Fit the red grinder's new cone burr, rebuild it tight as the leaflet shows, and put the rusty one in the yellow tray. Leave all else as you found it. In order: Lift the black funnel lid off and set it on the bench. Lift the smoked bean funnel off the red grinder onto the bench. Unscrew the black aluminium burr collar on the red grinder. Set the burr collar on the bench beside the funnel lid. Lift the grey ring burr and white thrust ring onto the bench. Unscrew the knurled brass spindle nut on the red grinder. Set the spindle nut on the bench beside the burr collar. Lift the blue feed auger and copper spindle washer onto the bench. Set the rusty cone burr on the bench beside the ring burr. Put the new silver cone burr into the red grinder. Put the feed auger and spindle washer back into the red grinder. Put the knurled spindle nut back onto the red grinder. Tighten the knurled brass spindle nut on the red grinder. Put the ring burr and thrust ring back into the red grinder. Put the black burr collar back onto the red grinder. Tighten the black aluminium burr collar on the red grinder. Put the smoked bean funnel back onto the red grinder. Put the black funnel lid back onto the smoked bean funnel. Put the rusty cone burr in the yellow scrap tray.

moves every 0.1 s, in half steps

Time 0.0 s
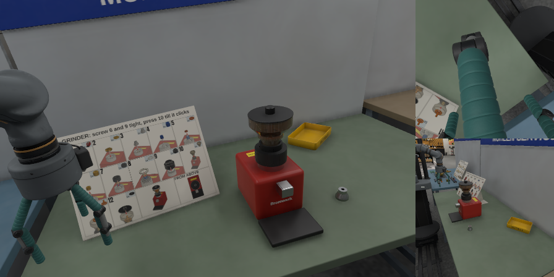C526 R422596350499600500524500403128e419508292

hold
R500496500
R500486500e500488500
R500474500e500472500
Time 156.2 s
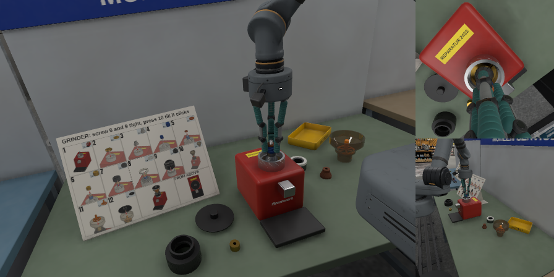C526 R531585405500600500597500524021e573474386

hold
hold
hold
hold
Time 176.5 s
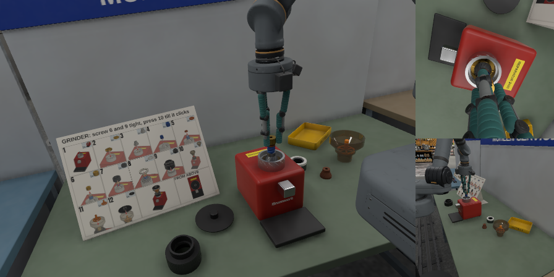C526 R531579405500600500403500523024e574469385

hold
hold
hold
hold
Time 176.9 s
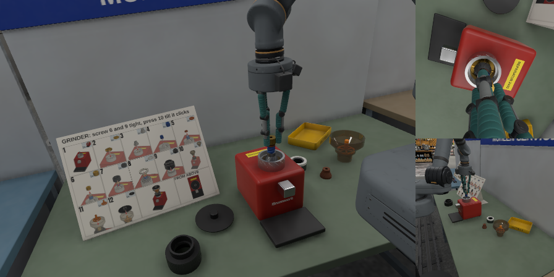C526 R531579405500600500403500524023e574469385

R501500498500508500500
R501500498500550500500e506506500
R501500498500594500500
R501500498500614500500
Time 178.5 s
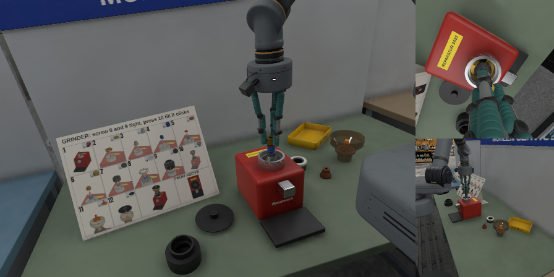C526 R531580405500600500599500484023e573469385

R500500500502618501500
R500500500502618501500
R500500500502618501500
R500500500502618501500
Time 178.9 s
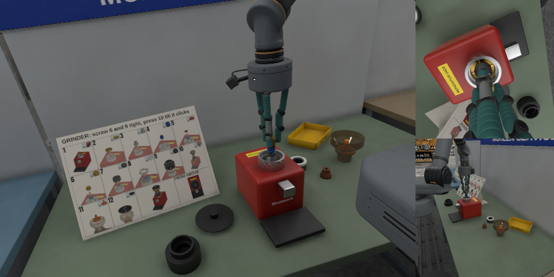C526 R531580405500600500550500413023e574470385

R500500500502620501500
R500500500500618500500
R502500501500610500500
R502500501500568500500
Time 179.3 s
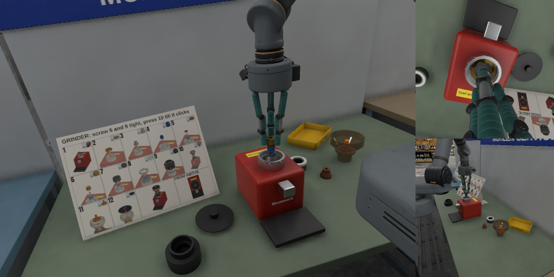C526 R531580405500600500466500406023e574469385

R502500501500526500500
hold
hold
R502500499500500500510
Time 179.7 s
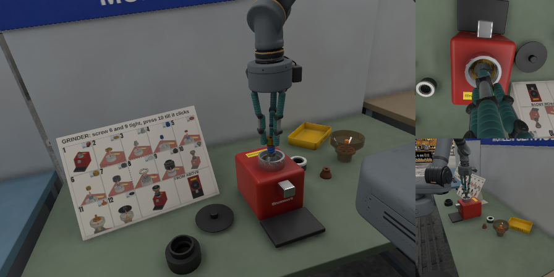C526 R531580405500600500455500411023e574469385

R502500499500500500509
R500500500
hold
R498500499500492500500
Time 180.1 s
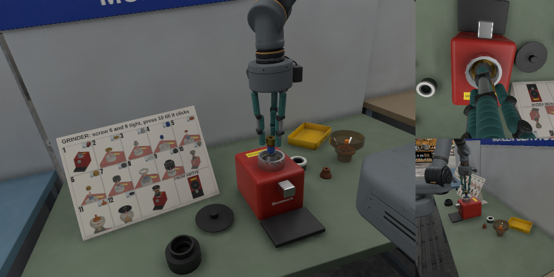C526 R531580405500600500455499411032e574469385

R500500500500450500500
R500500500500404500500
R500500500500386500500
R500500500500382500500
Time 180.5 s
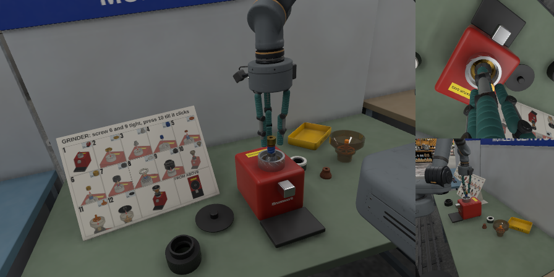C526 R531580405500600500512500401032e573469385

R500500500500380500500
R500500500500382500500
R500500500500382500500
R500500500500382500500
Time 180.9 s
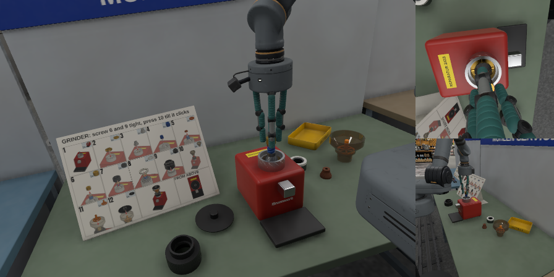C526 R531580405500600500585500448032e573469385

R500500500501380498500
R500500500501380498500
R500500500500382500500e506506500
R500500500498382499500
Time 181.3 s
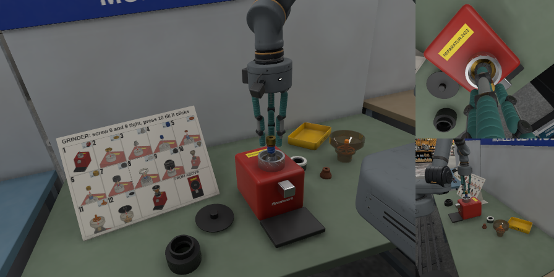C526 R531580405500600501594500534032e574470385

R502500501498382499500
R500500500500380500500
R498500499500380500500
R500500500501382498500
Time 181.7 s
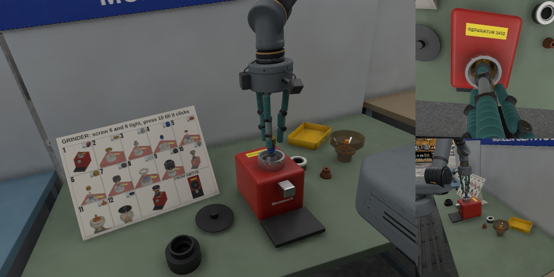C526 R531580405500600500542500591032e574470384

R500500500501382498500
R500500500498382499500
R500500500498380499500
R499500502500382500500
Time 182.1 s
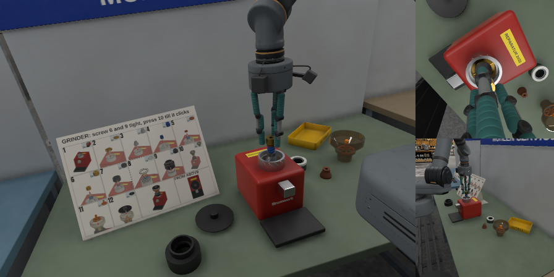C526 R531580405500600500446500584032e574470385

R500500500501382498500
R500500500501390498483
R500500500500430500500
hold
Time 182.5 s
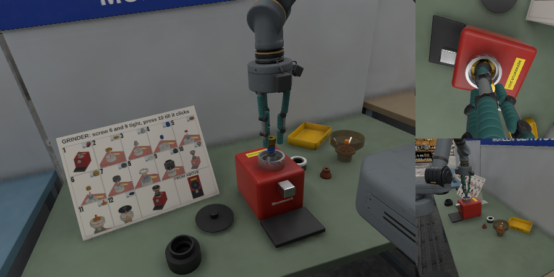C526 R531580405500600500403500525027e574469385

hold
hold
hold
R502500501500500500500
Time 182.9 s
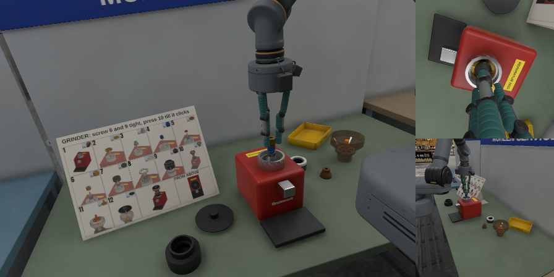C526 R531580405500600500403500524023e574469385

hold
R500500500500508500500
R500500500500550500500
R500500500500594500490
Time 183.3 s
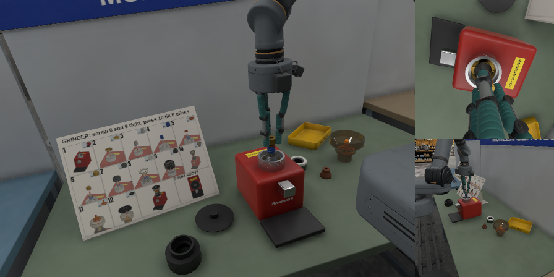C526 R531580405500600500408500539023e574469385

R502500501500614500500e506504500
R502500501500618500500
R502500499500620500500
R502500499500620500500
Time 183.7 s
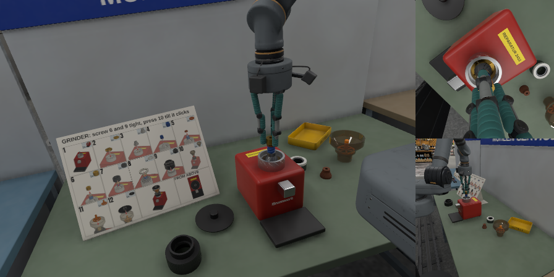C526 R531580405500600500471500596022e574470385

R502500499500618500500
R502500499500618500500
R501500498502618501500
R501500498502620501500
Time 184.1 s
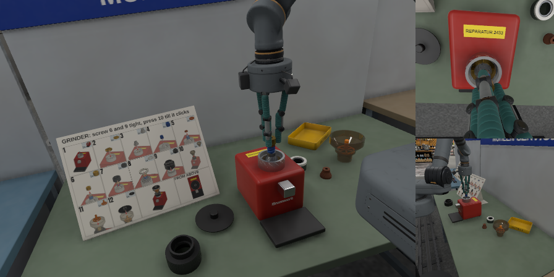C526 R531580405500600500557500582022e574470385

R501500498500618500500
R501500498500620500500
R501500498502618501500
R501500498502620501500
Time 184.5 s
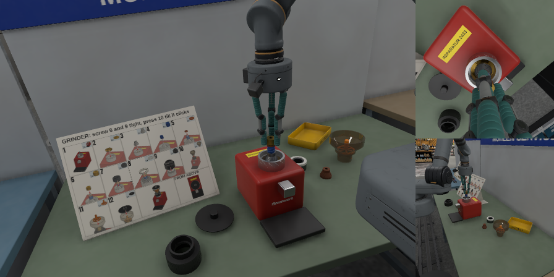C526 R531580405500600500600500508022e573470385

R501500498502620501500
R501500498502620501500
R501500498502618501500e502506499
R501500498502618501500
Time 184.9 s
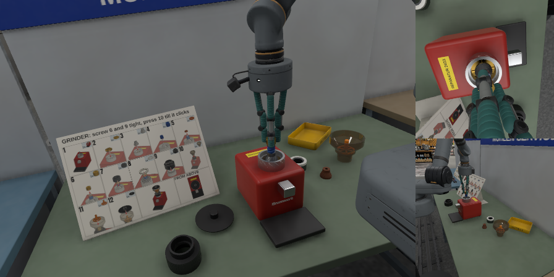C526 R531580405500600500575500434022e574470385

R501500498502618501500
R500500500500620500500
R500500500500618500500
R500500500502612501500
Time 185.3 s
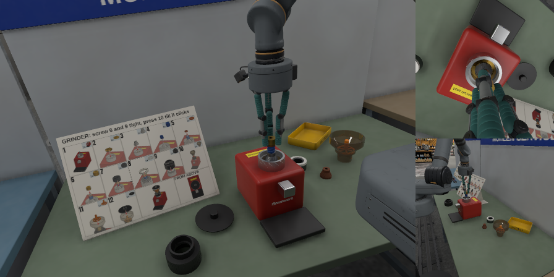C526 R531580405500600500485500401022e574470385

R500500500500570500500
R500500500500524500500
hold
hold
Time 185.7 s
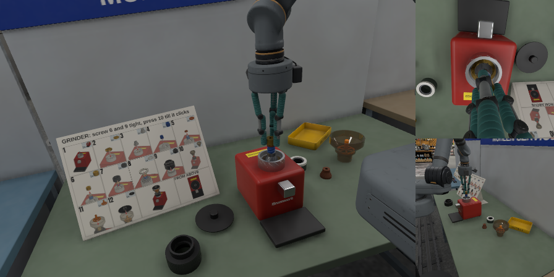C526 R531580405500600500455500411022e573470385

R500500500500500500510
hold
hold
hold
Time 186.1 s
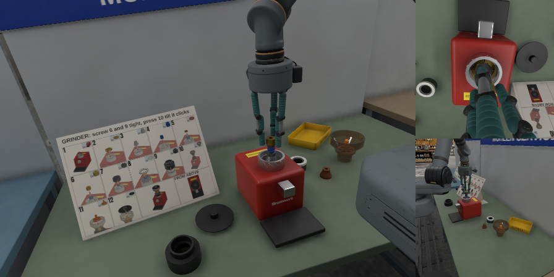C526 R531580405500600500455500411033e573470385

R500500500500492500500
R500500500500452500500
R500500500500408500500
R500500500500388500500
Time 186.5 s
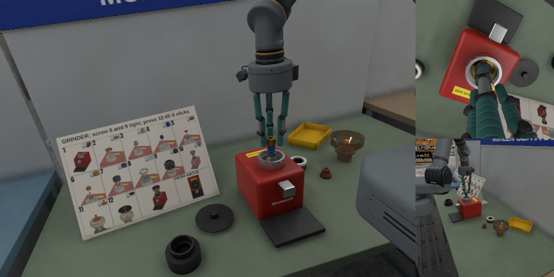C526 R531580405500600500499500400033e573470385

R500500500500386500500
R500500500500386500500
R500500500500384500500
R500500500500384500500
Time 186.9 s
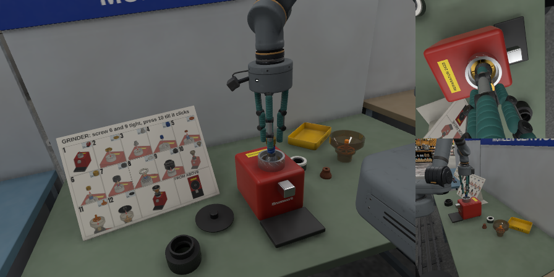C526 R531580405500600500576500435033e573469385

R500500500500386500500
R500500500501386498500
R500500500501386498500
R500500500498386499500
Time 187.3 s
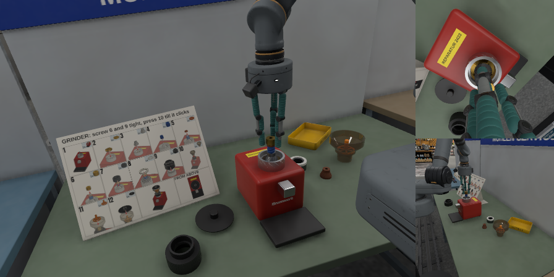C526 R531580405500600501600500505033e573469385

R500500500498388499500
R500500500500386500500
R500500500500386500500
R500500500500386500500
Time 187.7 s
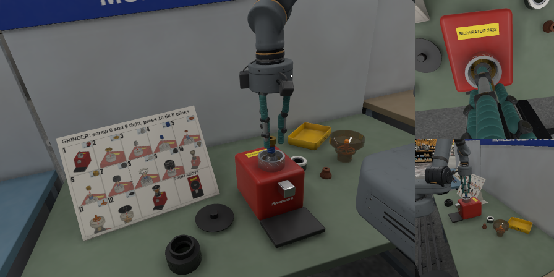C526 R531580405500600500553500585033e573469385

R500500500501386498500e504506499
R500500500501386498500
R500500500498386499500
R500500500498386499500
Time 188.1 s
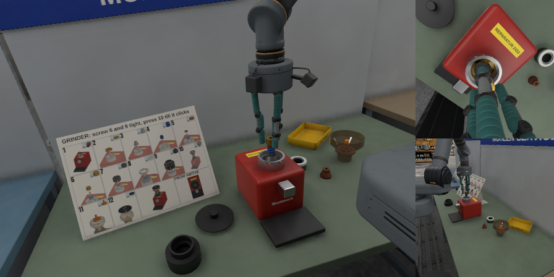C526 R531580405500600500480500598033e574470385

R500500500501386498500
R500500500501386498500
R500500500500386500500
R500500500500384500500
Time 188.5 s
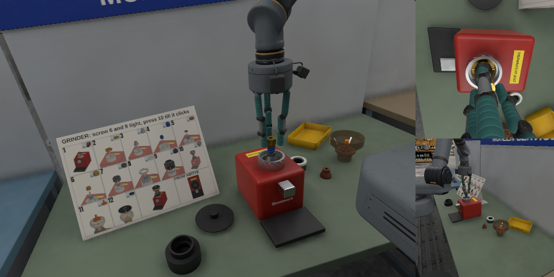C526 R531580405500600500408500539033e574470385

R500500500500394500479
R500500500500434500500
hold
hold
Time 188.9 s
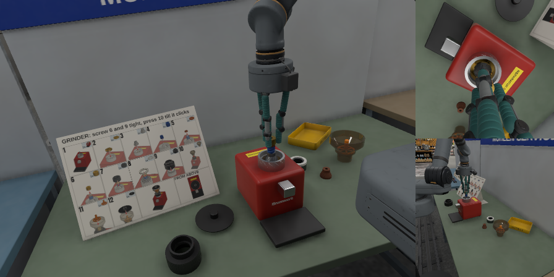C526 R531580405499600500400499499024e574470385

hold
R501500498
hold
hold
